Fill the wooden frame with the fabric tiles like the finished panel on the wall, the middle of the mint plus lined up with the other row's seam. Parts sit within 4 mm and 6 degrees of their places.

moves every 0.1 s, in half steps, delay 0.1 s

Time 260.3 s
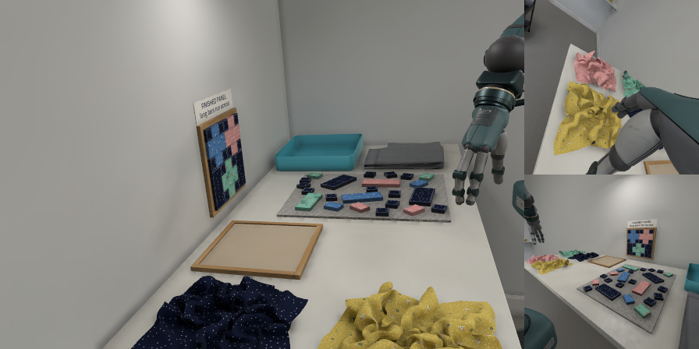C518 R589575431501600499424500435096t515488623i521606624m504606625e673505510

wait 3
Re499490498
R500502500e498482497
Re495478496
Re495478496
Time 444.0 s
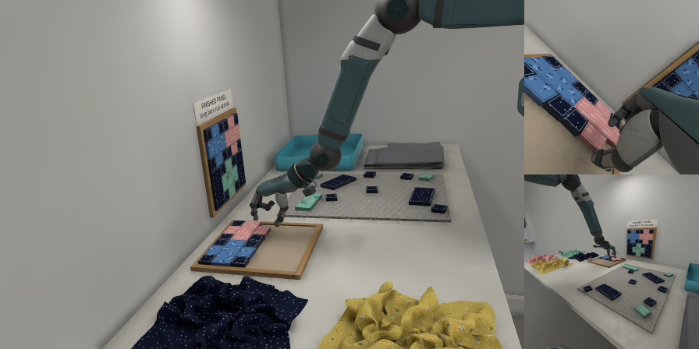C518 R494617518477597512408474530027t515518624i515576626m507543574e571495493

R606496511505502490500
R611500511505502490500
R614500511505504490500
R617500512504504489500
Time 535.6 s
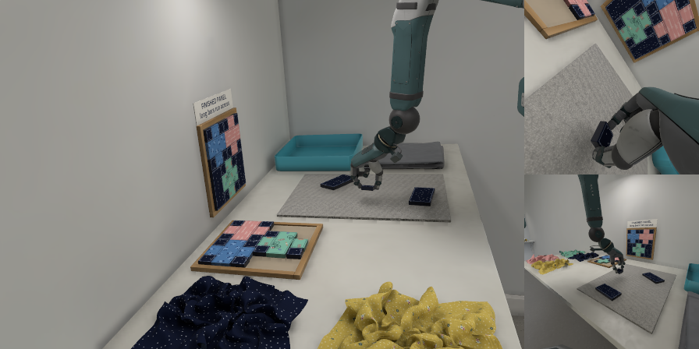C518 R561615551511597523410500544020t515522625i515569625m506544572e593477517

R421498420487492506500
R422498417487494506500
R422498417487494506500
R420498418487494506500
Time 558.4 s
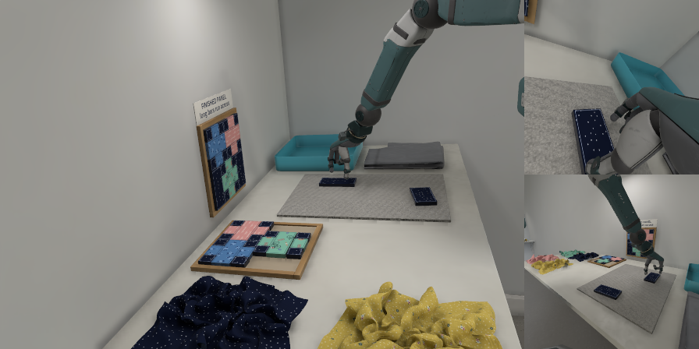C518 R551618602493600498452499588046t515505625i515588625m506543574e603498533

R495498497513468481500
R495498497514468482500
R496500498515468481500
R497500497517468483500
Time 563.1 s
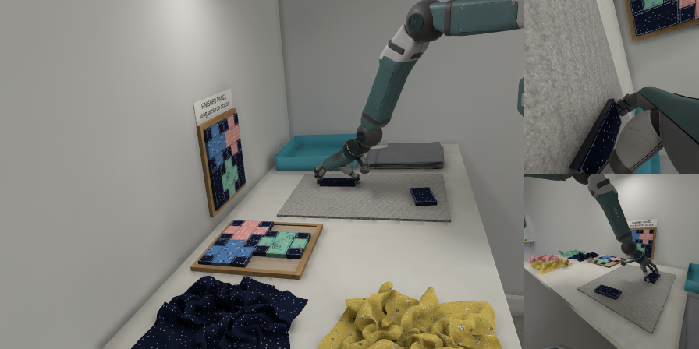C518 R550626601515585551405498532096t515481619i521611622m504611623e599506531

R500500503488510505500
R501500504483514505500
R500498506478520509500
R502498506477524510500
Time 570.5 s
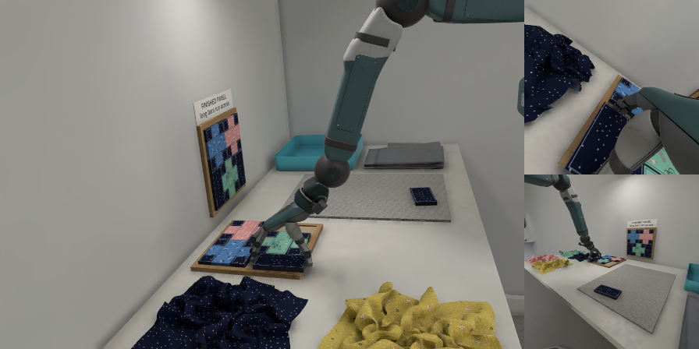C518 R498625475492598484406497533096t516481620i522610622m505611623e567494473

R501504507500500494500t499501500i499497501m500498501
R500502503500500494500t499501500i500499500m500499500
Rt499500500i500501500m500500499
Rt500498499i500502499m500502499
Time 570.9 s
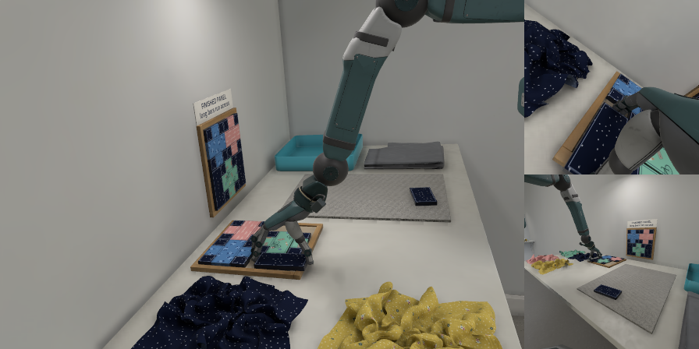C518 R498625476495599485406500533096t516481619i521610622m505611623e567494473

Rt499496498i500504498m500504498
Rt501493496i500508494m500507496
Rt497496497i500506495m500505496
Rt499499499
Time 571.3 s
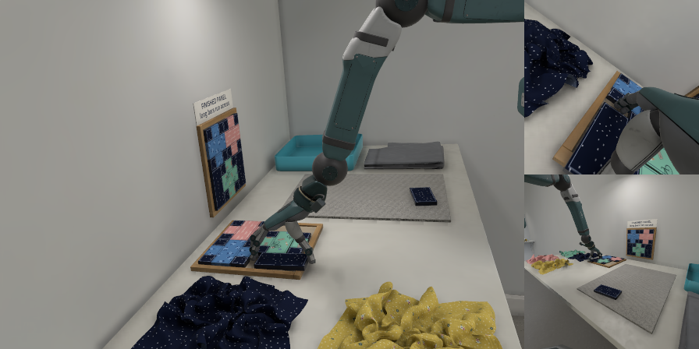C518 R498625476495599485406500533096t516475616i522617618m504617619e567494473

Rt500501500i500501499
hold
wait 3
R500498500501500504500
R502494499501500510500
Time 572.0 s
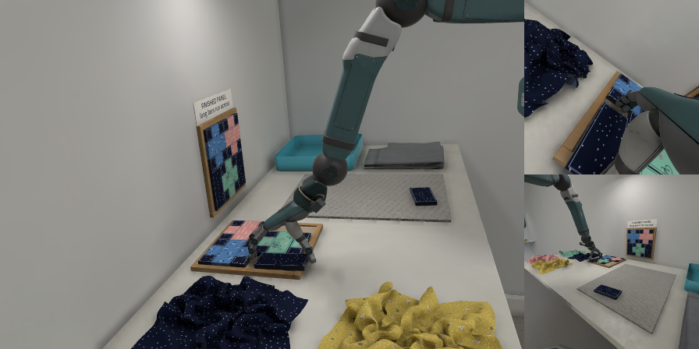C518 R498625476494599485406499533096t516476616i522618616m504618618e567494473

R503490500502500517500
R504486499503500521500
R500490500503500519500
R490496504
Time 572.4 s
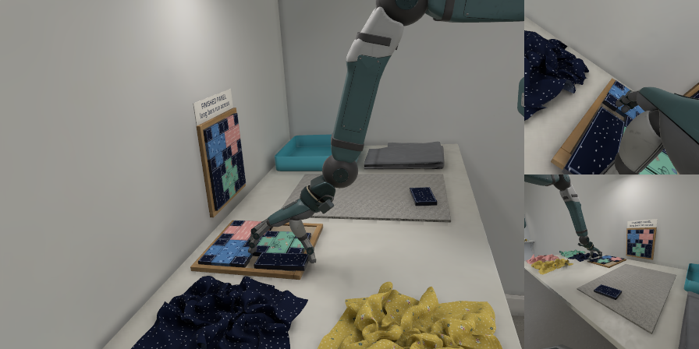C518 R498623476481597486406487533096t516476616i522618617m504618618e567494473

R483500505
R481500506
R484500506
R484500506
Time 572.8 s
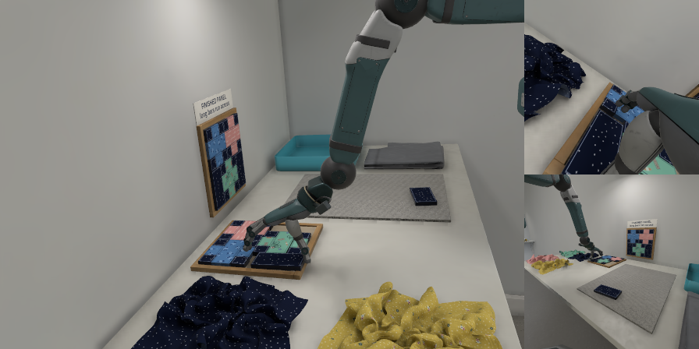C518 R494623477480597487407486533096t516476616i522618617m504618618e567495474

R486500505
R486500505
R493498504501500502500
hold
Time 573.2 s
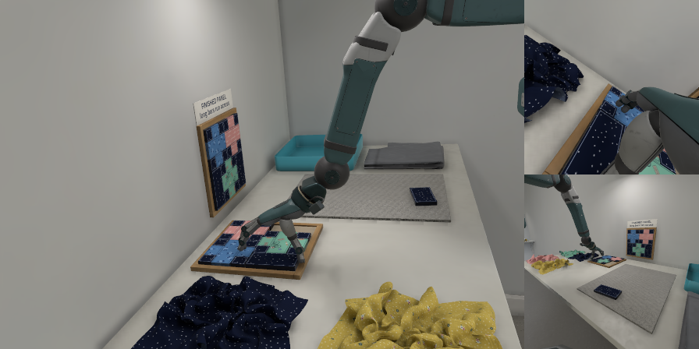C518 R492623478480597487407485533096t516476616i522618617m504618618e567496474

R503498500
hold
R502500499
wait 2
R504490499
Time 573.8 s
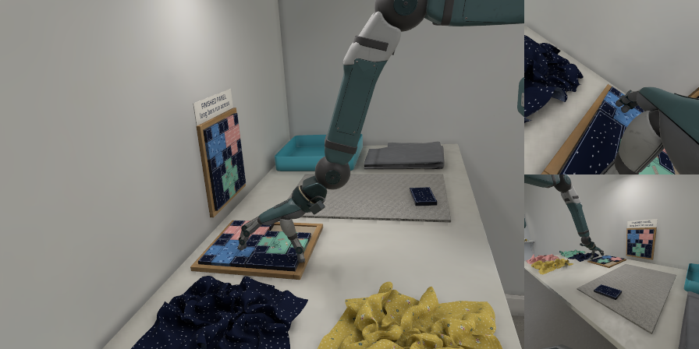C518 R492622478480597487407485533096t516476616i522618617m504618618e567496474

R510482499
R518474505499502498500
R529470517497506500500
R550468533496512501500
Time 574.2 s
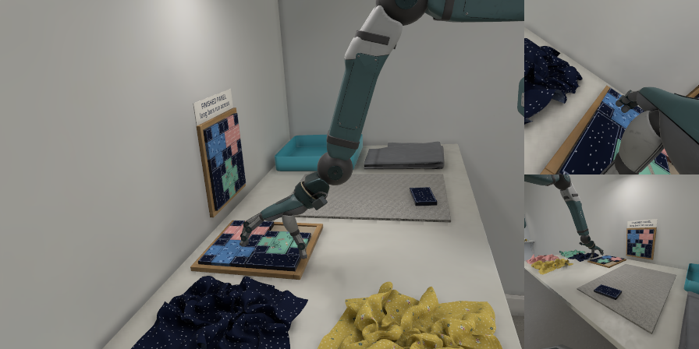C518 R495618478480597487407485534096t516476616i522618617m504618618e568490475

R572472549494516500500
R587476557493520501500
R594478561493524501500
R595480563493526501500
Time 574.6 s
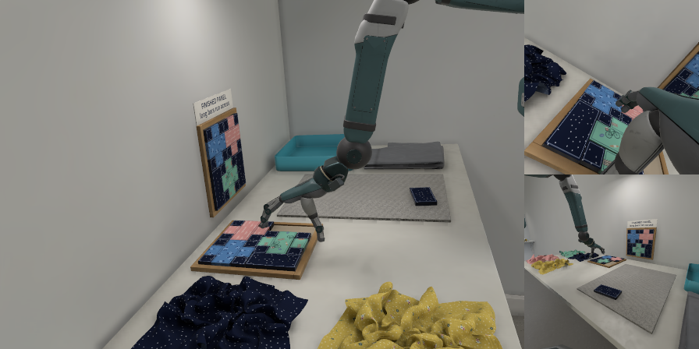C518 R510613488477596486412486546096t516476616i522618617m504618618e572481482

R597480564493526501500
R597484564493526501500
R597488564493528501500
R598494566493530501500
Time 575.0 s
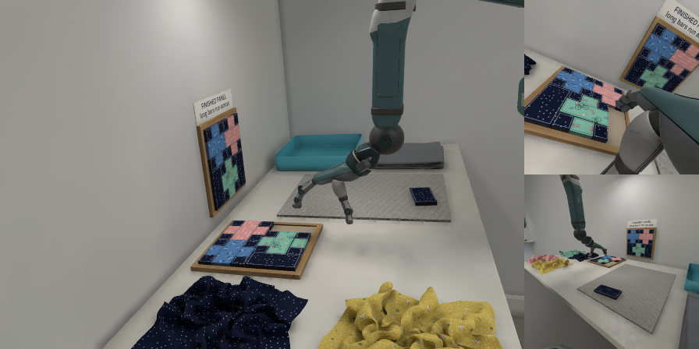C518 R530609501473595485423488562096t516476616i522618617m504618618e578475492

R599498564494532502500
R599502564493532504500
R599504564493534504500
R599508564493536504500
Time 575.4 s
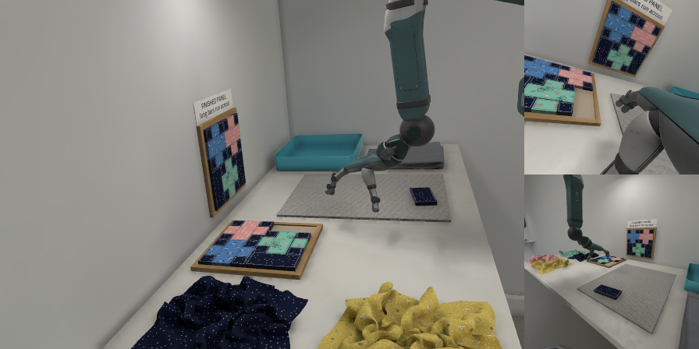C518 R550608514467594487439490579096t516476616i522618617m504618618e584475504

R599514564495536504500
R599518564495536504500
R599520564495538504500
R598520563497538505500
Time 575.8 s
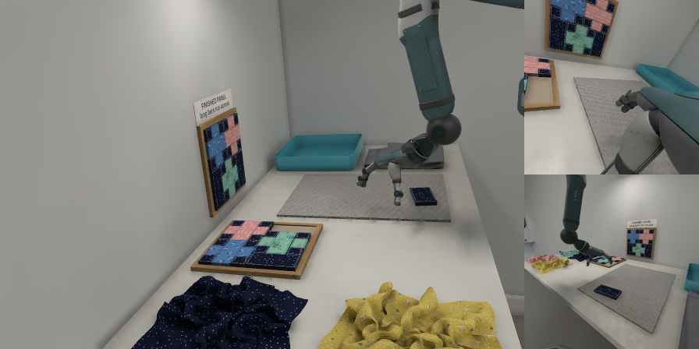C518 R569611526462592492462492592096t516476616i522618617m504618618e593480518

R598522560497540505500
R595522560497540505500
R595522560497540505500
R593520557498538507500
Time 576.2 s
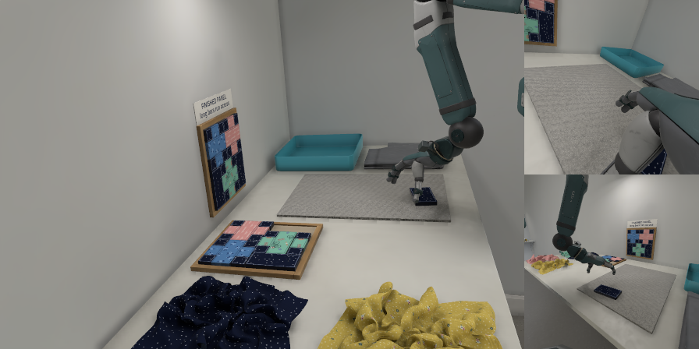C518 R589615539456590501489494599096t516476616i522618617m504618618e606487532

R587518554500536506500
R575514546500530506500
R561512536500524503500
R545508527500518503500
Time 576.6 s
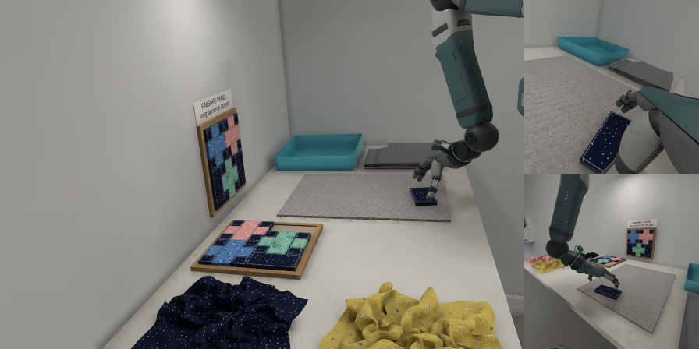C518 R605619549454588511514495599096t516476616i522618617m504618618e619492540

R530504519501512502500
R516502510500506500500
hold
hold
